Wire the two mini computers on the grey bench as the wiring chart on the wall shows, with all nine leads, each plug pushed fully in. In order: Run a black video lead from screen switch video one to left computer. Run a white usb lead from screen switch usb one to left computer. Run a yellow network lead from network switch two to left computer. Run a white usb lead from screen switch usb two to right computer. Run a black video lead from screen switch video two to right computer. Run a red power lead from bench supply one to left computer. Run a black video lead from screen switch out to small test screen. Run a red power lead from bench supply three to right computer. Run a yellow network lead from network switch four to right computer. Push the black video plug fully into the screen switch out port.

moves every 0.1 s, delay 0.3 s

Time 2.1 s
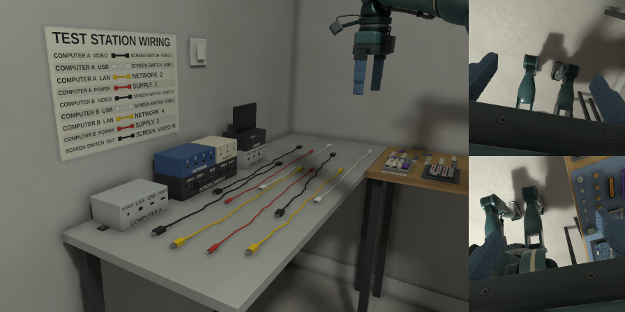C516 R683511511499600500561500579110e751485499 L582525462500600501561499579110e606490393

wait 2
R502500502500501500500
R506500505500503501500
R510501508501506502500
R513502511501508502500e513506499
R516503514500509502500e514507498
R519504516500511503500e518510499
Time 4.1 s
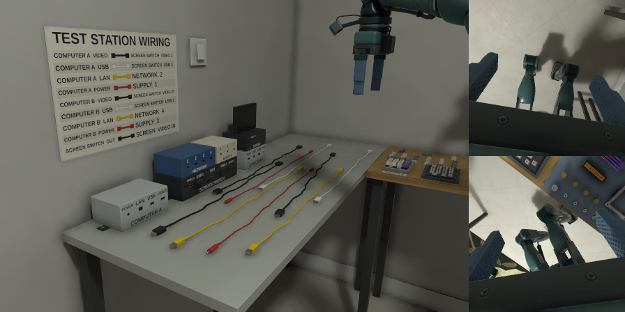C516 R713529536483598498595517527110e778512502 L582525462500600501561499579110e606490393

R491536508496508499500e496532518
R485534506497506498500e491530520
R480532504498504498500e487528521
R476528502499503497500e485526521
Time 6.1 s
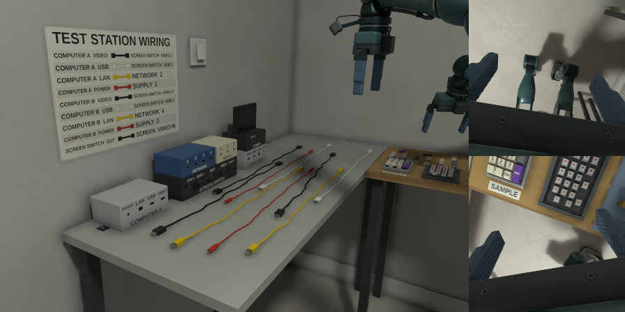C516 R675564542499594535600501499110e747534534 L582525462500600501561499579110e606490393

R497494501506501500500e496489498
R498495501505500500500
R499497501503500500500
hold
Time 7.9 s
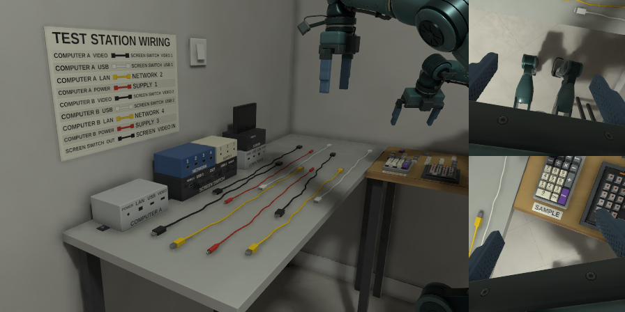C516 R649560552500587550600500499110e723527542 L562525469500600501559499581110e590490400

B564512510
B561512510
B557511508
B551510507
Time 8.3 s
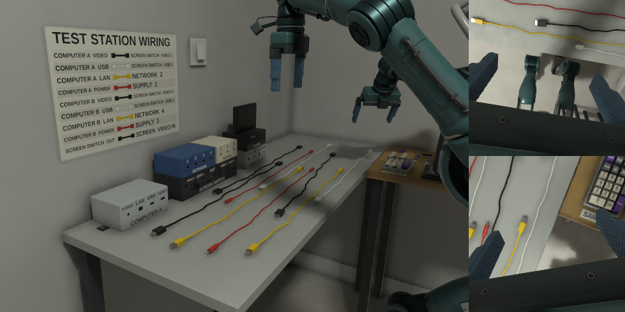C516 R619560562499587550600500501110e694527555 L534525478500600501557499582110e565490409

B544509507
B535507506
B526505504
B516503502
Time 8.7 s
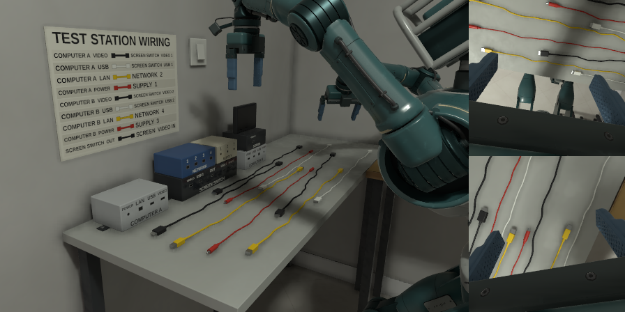C516 R595560571498587550600500504110e666527567 L512525484500600501555499584110e541490417

hold
hold
hold
hold
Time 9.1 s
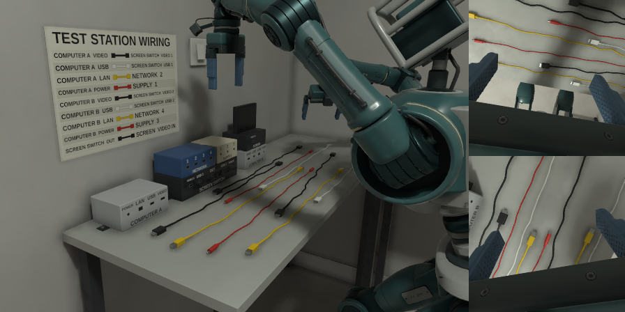C516 R582560575498587550600500505110e653527572 L500525487500600501554499584110e530490420

hold
hold
hold
R500497500 L500497500
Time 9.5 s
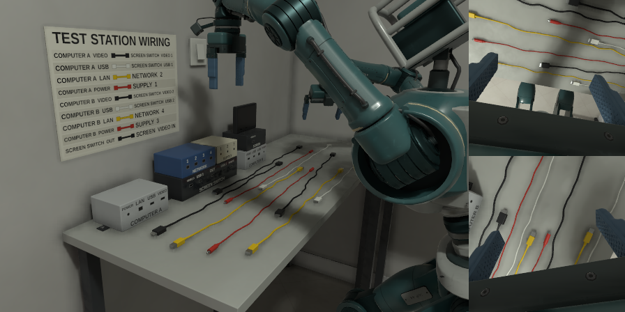C516 R582560575497587550600500505110e653527572 L500525487500600501554499584110e530490420

R500491500e500491500 L500491500e500491500
R500483500e500482500 L500483500e500482500
R500477500e500478500 L500477500e500478501
R500474500e499478500 L500474500e501479502
R500477500e499479500 L500477500e500480501
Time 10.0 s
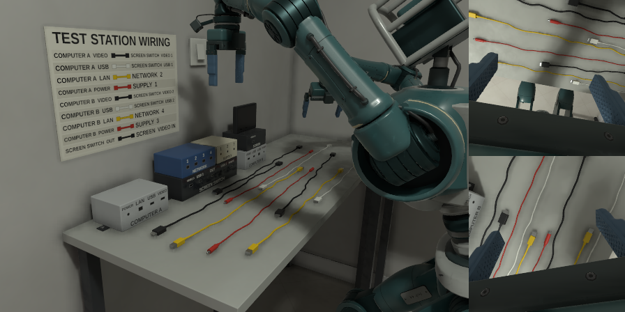C516 R582557575497587550600500505110e653525572 L500522487500600501554499584110e530489420

R500480500e500479500 L500479500e500480500
R500482500e500480500 L500482500e500480499
R500486500e501482500 L500487500e499480497
R500494500 L500494500e499488497
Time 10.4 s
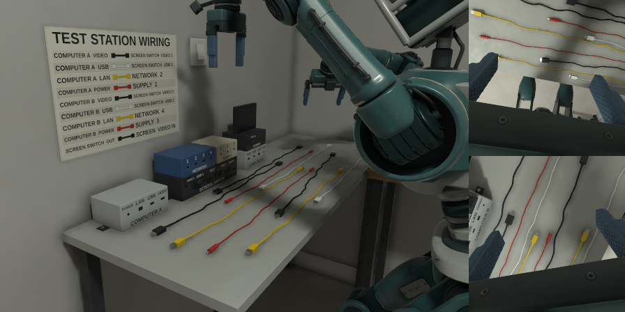C516 R582547575497587550600500505110e653515572 L500512487500600501554499584110e530479421

hold
hold
hold
hold
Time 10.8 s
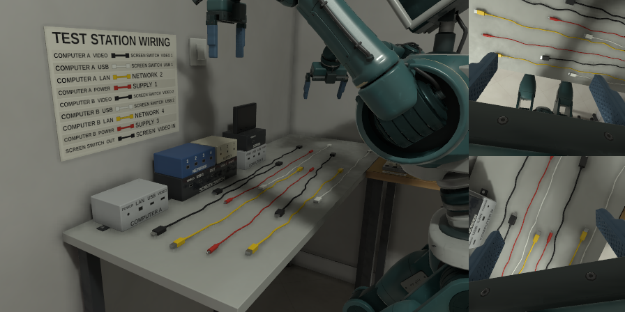C516 R582542575497587550600500505110e653508572 L500507487500600501554499584110e530471420

R497504501500502500460 L497508496500496501460
R493510503500503500460 L493517492499491503460
R490516505500505500460 L488525488499487505460
R488519506500506500500 L486531486499485506460e489505482
R487520506500506500500 L486533486498484506460e484511483
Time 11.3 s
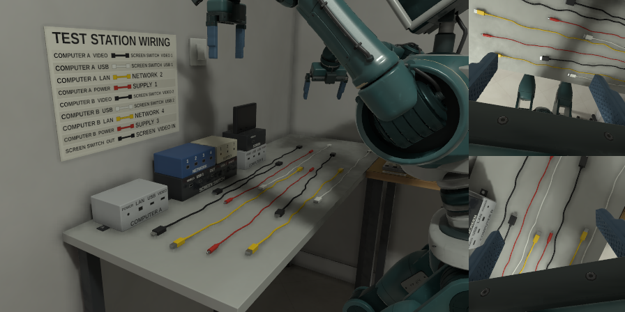C516 R582542575498587550600500504110e653508572 L500508486499600501552500586110e529471419

R487520505500506500460 L486533486498483506460e486511486
R487520506500507500460 L486533485499483506460e487512487
R487520506500507501460 L487533485499483506463e488512488
R487520506500506500460 L486534485498483506500e487513491
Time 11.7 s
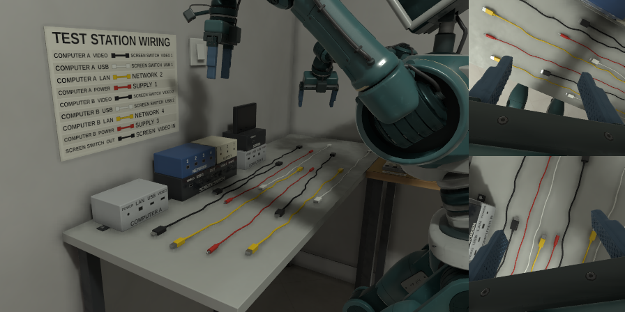C516 R577550577502587550600500495096e647508573 L494521481491600497531505595074e525474412

R487520506500506500460 L486533485498483507500e487514493
R487520506500506500468 L486533485498483507500e487516493
R487520506500507500500 L486533485499484506500e488516495
R487520506500507501500 L486533486499484506500e488518496
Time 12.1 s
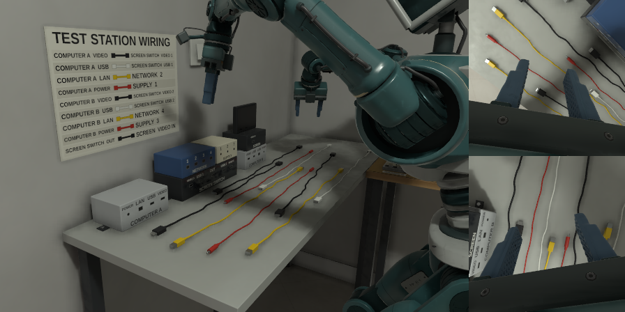C516 R571559580508587549599500485060e639509573 L487536474483598492504509599038e519479407

R487520506500506501500 L486533485498483507500e488519498
R487520506500506500500 L487533485498483507500e487521499
R488520506501506500500 L486533486499483506500e488522499
R487521506501506500500 L486534486499483506500e488524500
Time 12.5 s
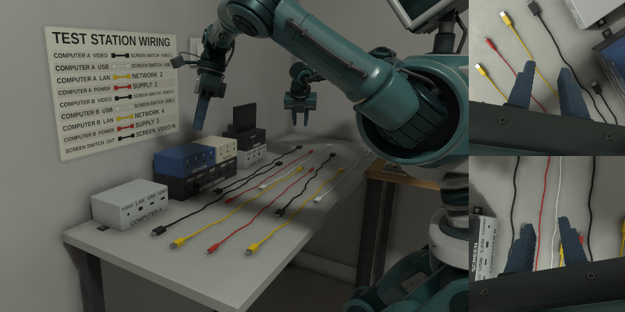C516 R565568583513587548597500474028e630511573 L481551468477596484478510597028e513487404

R487521505500507500500 L486533485498483507500e490523501
R488521504500507500500 L486532485498484507500e492520502
R488521503500506500500 L486533485499484506500e491524502
R488521502500506501500 L486533485499483506500e492524503
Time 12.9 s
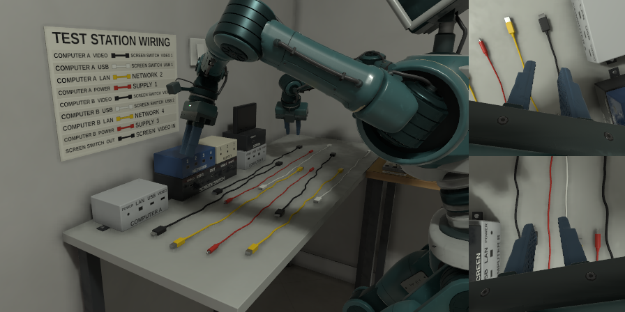C516 R559578586518586547594500465028e622515572 L475566461473593475452509587028e508497404

R489522500500507501500 L486533485498483507500e494522505
R489522498500506500500 L487532485498484507500e494525504
R489521496500505500500 L488532485499485506500e495525501
R492516496 L490527486500491504500
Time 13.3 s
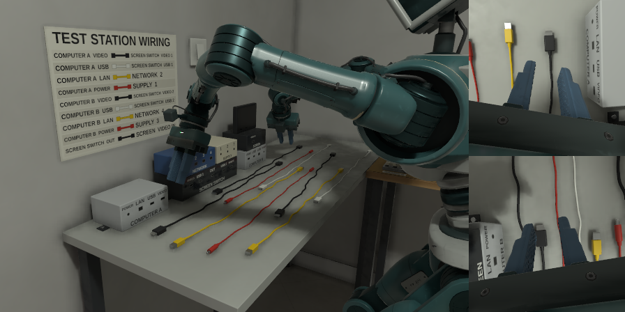C516 R554587587522587545590500455028e613519570 L468581454472590466430505571028e504507405

R495510496 L493520489
R498505497 L496511494500500500500
hold
hold
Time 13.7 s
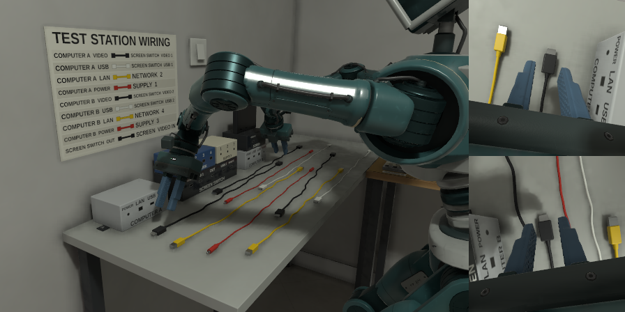C516 R549596586526587543586500449028e606524568 L463595448473587458416500555028e502517406

hold
hold
R499507503500501500500 L497507499
R498515506500502500500 L494515499500499500500
R498519504500502500500 L495519499
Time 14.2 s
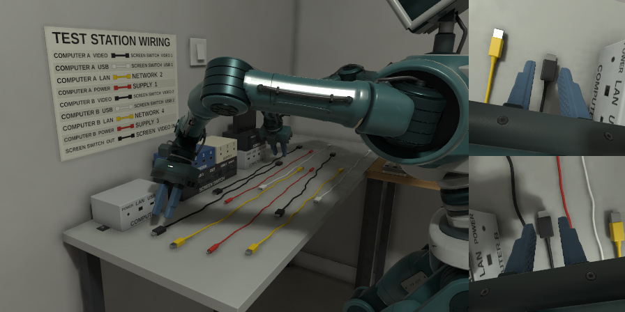C516 R549597585526587543586500449028e605525567 L462597446473587458416500554028e502518406

R499518502 L497518500
R500514501500501500500 L499514500
R500510500 L500510500
hold
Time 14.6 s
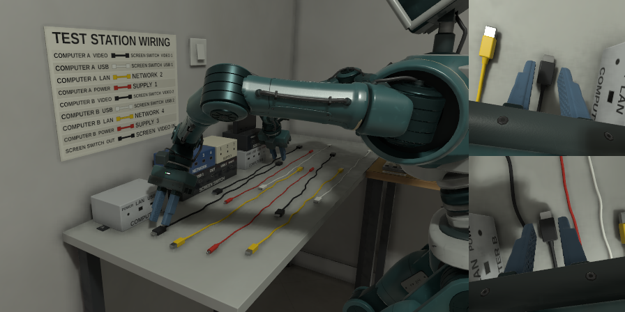C516 R548602587526587542585500447028e603528567 L460602446473587458416500554028e501522407

hold
R500501500
R500501500500500500472 L500501500500499500472
hold
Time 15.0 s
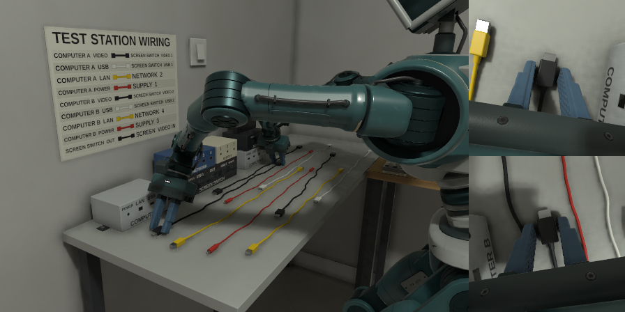C516 R548607587527587542584500446028e602530566 L460607446473587458416500554028e501524409

hold
L501501499
hold
hold
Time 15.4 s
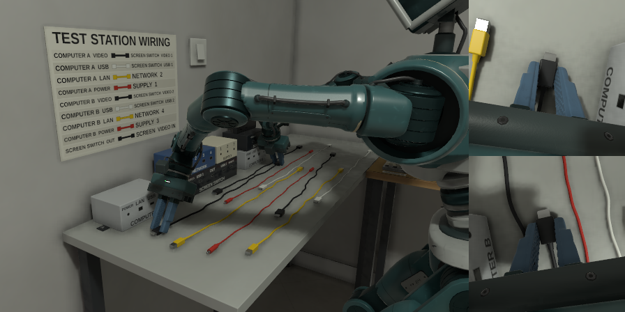C516 R548607587527587542584501446019e602530566 L459607446473587458415499553020e501524409

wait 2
R505490495 L505492498
R509478490 L510482496499501499500
R510465483500498500500 L515472495500503500500
R511459476500496500500 L519467495500505500500
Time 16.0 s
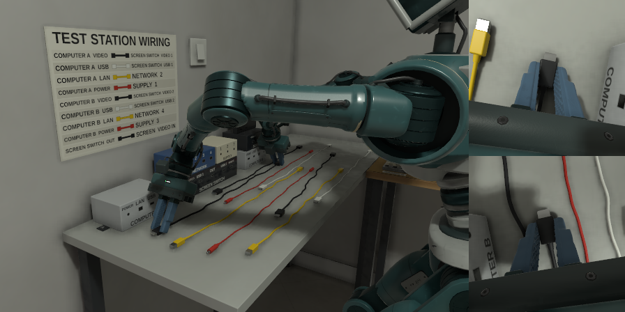C516 R548607587527587542584501446019e602530566 L460607446473587458415499553019e501524409

R508458470500492500500 L519466495500510500500
R504462465500487499500 L519467495500513499500
R499466461500485499500 L519468495500514499500
R496469458500485500500e495480494 L520469496500515500500
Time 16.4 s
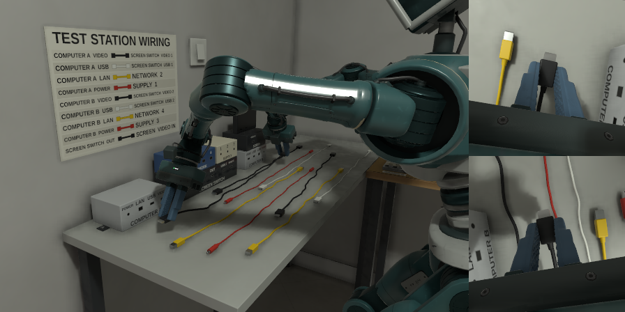C516 R552596581526587543586500448019e609523569 L465598444472586459417500556019e502516402

R493472456499485500500 L520469497499515500500
R491473454499485499500 L520469497499515499500e509482480
R491475455500485499500 L520470497500514499500
R491475454500484500500e483477483 L521470497500514499500
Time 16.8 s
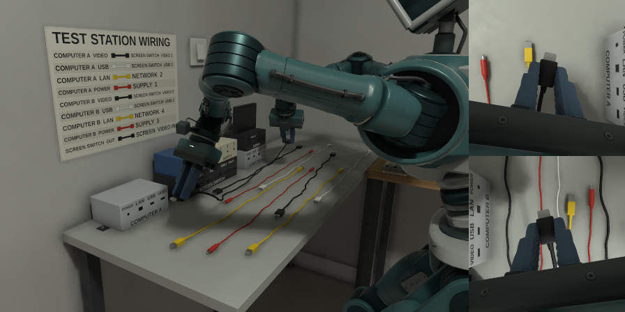C516 R552578563515586548595501469019e610514568 L475582442462587467433499574019e505508390

R491475454500484500500e484472480 L521470497500515499500
R491474455500485500500e483476479 L521470497500515500500
R491475455499485500500e484479479 L521470497500514500500
R491475455499485500500e486473474 L521470498500514499500
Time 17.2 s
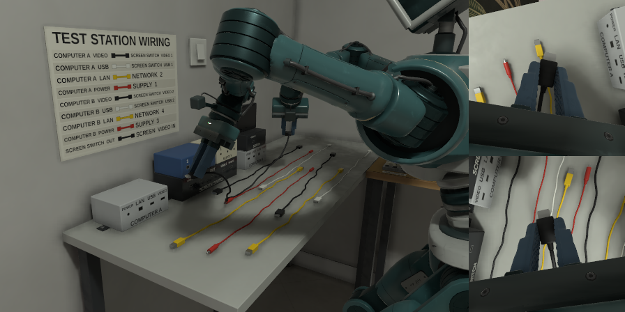C516 R548566542504586550600500492019e603505562 L484568440456587476451500587019e509501381

R491474454500485500500e487473471 L521469499499515499500
R490474454500484500500e487480473 L518471502499515500500
R489476454499484500500 L505482511500515500500
R485478455499485500500 L492496520500515500500
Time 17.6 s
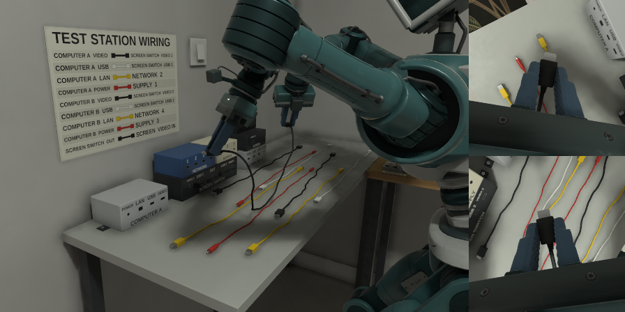C516 R545557525494587550599500513019e596494552 L492556439452586485470500595019e514497372

R474487459500485500500 L482510522500515499500
R464498465500484500500 L478518521501515500500
R457511477500484500500 L476522519501515500500
R454521489499484501500 L476523518501515500500e494511504
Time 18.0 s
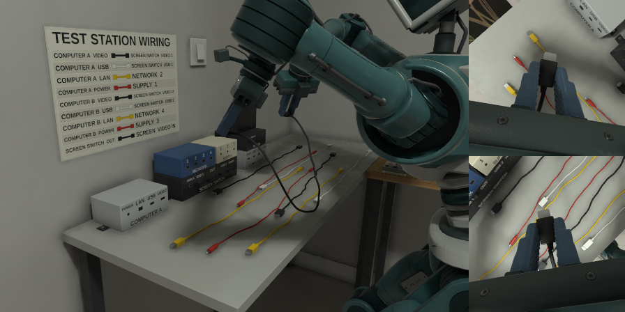C516 R540545504482587546593500536019e589487539 L497546442450586496493500600019e516495370

R453527498499484501500 L476525518501515500500
R453530502500484501500 L478525517500515500500
R455533503500484501500 L479527516500515500500
R458534505500484501500 L479528515501515500500
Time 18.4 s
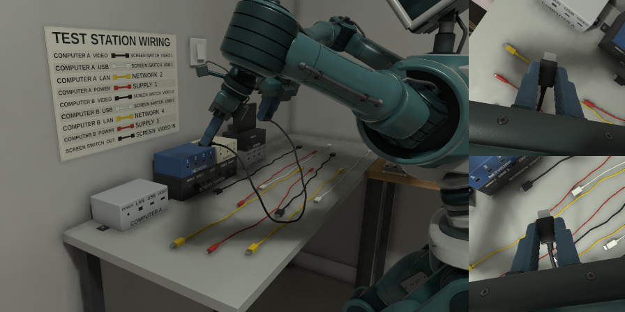C516 R521548490471587540580499560019e579492530 L486555452451587509519500598019e512500372

R461537508499485501500 L480529514501515500500
R465541509499487501500 L481530513501514500500
R469543511500492501500 L481533512500509500500
R473543512 L481535511e492509518
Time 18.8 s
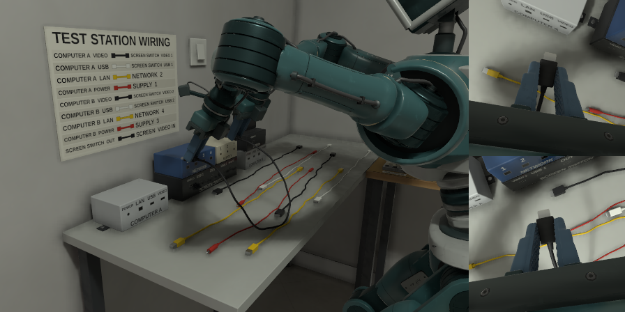C516 R501561491462587532563499578019e573503528 L476566460455587520541500591019e509506375

R481536511500500500500 L485529509e493508517
R488525509 L491519506
R494513505 L496510502
hold
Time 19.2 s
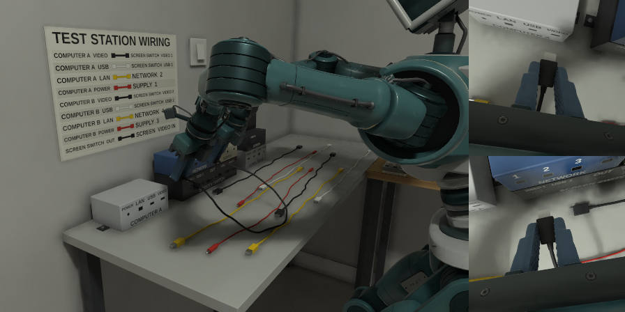C516 R487579495458587526553500585019e568516526 L468581465458587526553500585019e506512380

hold
hold
hold
hold
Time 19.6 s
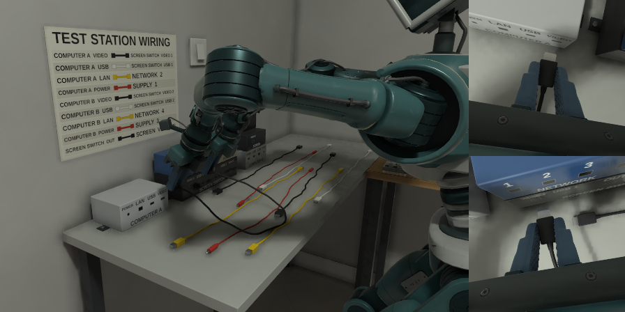C516 R484586498458587526553500585019e567521525 L465586467458587526553500585019e504514383

R497510498 L500509504
R493520497500500501500 L499519507501500501500
R491524496 L498523508
R492522497 L497521508500501501500
R493517500 L496515507
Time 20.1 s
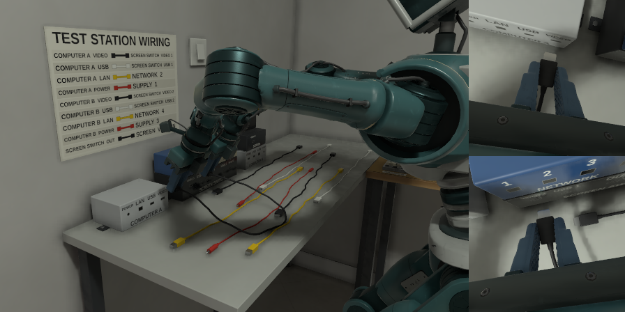C516 R483589497458587526553500585019e567522524 L465589468458587526553500585019e504515384

R493511503 L495510505
R493505503 L494505504
R493502504 L493502504
R493500504 L493500505
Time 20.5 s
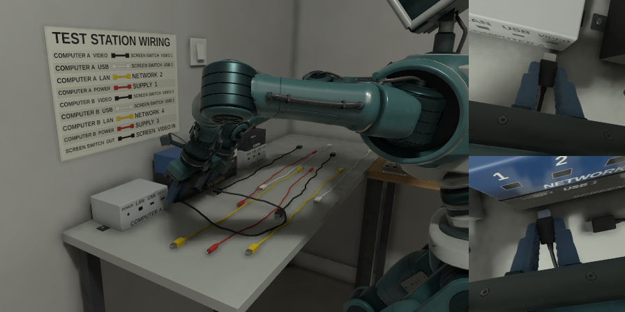C516 R479598497457586527553500585019e565529519 L464597471457586527554500584019e502519389

R493500504 L493499505
R493500505 L493499504
R492500506 L491498506501500501500
R489499507 L489498507
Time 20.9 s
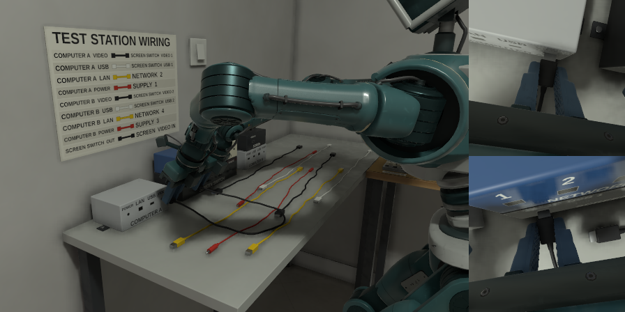C516 R476598498457586527553500585019e564531517 L461598473457586527554500584019e502520392

R488499508 L488498508
R489499507 L489498507
R492499506 L492498506
R496500503 L496499503
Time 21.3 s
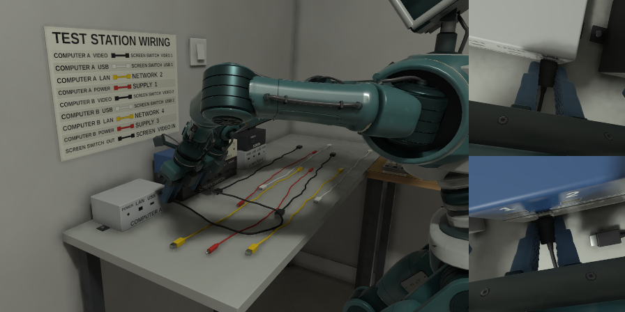C516 R475598499459587526553500585019e564532515 L459598474458587526553500585019e502521394

R500501500 L500499500
R501501500 L501499500
hold
hold
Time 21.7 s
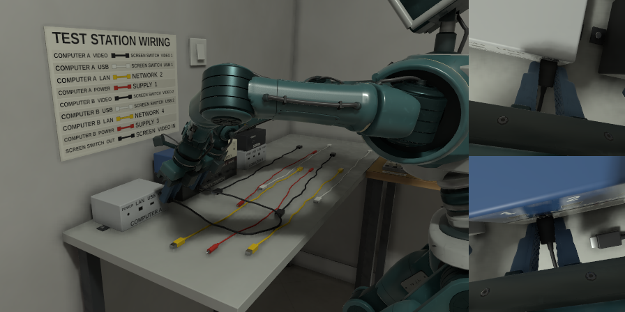C516 R475598500458587526553500585019e564532515 L459598474457586527553500585019e502521394

R500501501500500500510 L500499501500500500510
hold
R500500500
hold
R501498499 L501499499
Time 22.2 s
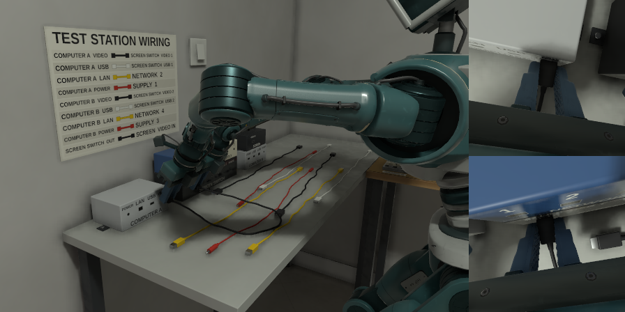C516 R475598500457586527553500585021e564532516 L459598474457586527553500585021e502521393

R507490498 L504494497e501494497
R515480498 L508488496e502490494
R526476505 L516482496
R536479514500500500495 L523481496500499500495
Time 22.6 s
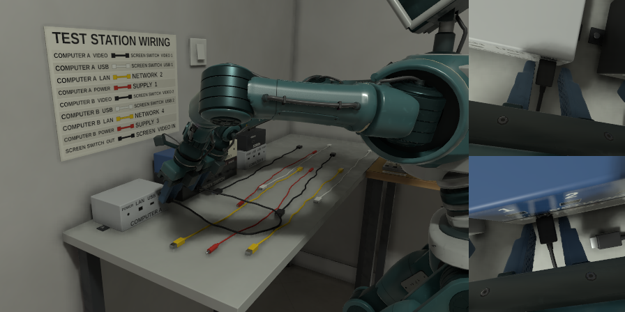C516 R475598500457586527553500585029e564531516 L459598474457586527553500585029e502520393

R541486524 L526484499500497500500
R541495530500502499500 L526490502500494500500
R541500533500506499500 L525494504500491500500
R542501534500510499500 L525497505500489499500
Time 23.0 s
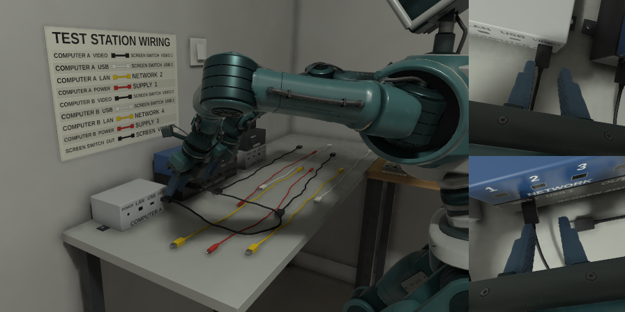C516 R486589502456586527553501585028e569521529 L466590472456586527553500585024e503516389

R542501534500512499500 L525499506500488500500
R542501534500512499500 L525501506500488500500
R542501535500512500500 L525501506500489500500
R542501535500512500500 L525501506500489500500
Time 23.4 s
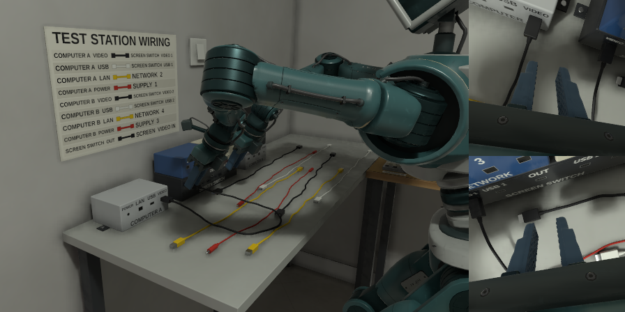C516 R504588515459586530560501580024e580515546 L478587474453586522542500591024e503513392

R542501534500512499500 L525501506499488500500e501495526
R542501534500512499500 L525501506499488499500
R542501534500512499500 L525500506500488500500
R541501534500512499500 L525500506500489500500
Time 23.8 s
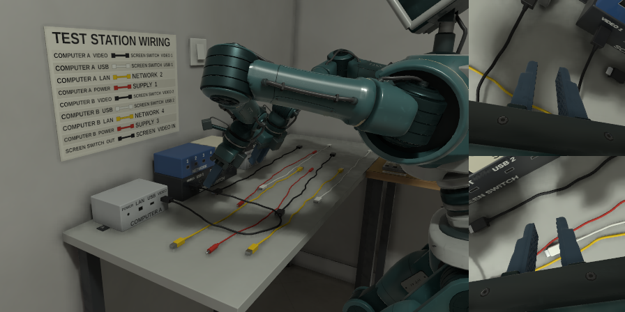C516 R521588528464586536571501570024e593513558 L487587476450586514527499596024e503513400

R541501534500512500500 L524500506500489500500
R541501534501512500500 L524501506500488500500
R541500533501512499500 L525501507500488500500
R541500533500512499500 L525501506500489500500
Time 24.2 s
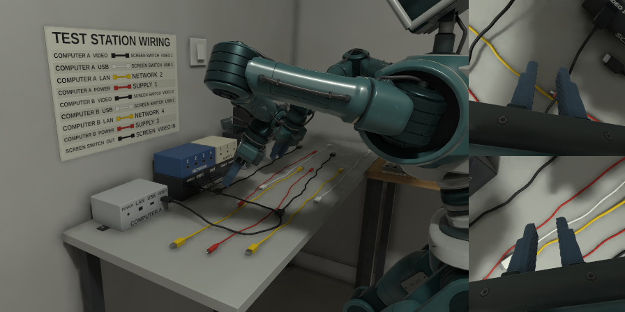C516 R541588545472586542584501554024e609512568 L500588479449586504507500600024e504512412

R541500534500512500500 L524500506500489500500
R541500534500512500500 L524500506500488500500
R540501533500511499500e550515502 L525501506500488500500
R541501533500512499500 L525501506500489500500
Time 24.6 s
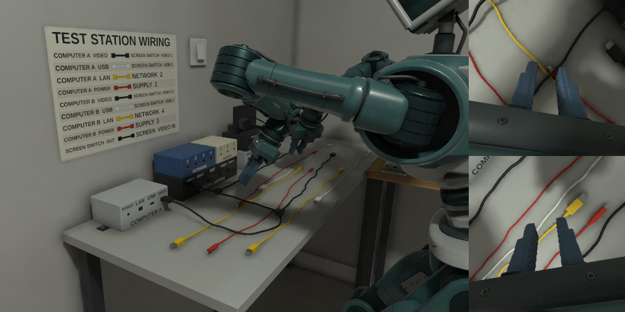C516 R558588558479586546592501540024e629514574 L510588481449586496491500600024e506513423

R541500533500512499500 L524500506500489500500
R540500533501511500500 L524500506500488499500
R541500534501512500500 L525501506500488499500
R541500534500512500500 L525501506500489500500
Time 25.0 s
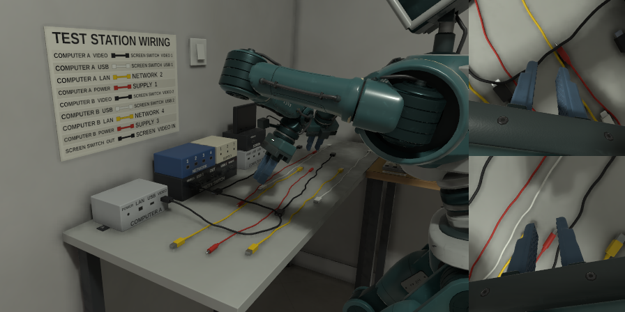C516 R576589573488587549597501523024e652520574 L521588484451586487473500596024e510515434

R540500534500512500500 L525500506500489500500e515498522
R541500533500512499500 L525500506500489500500e517490521
R541500533500511499500 L524501506500488500500e516494519
R541500533501511500500 L524501506500488500500e514504518
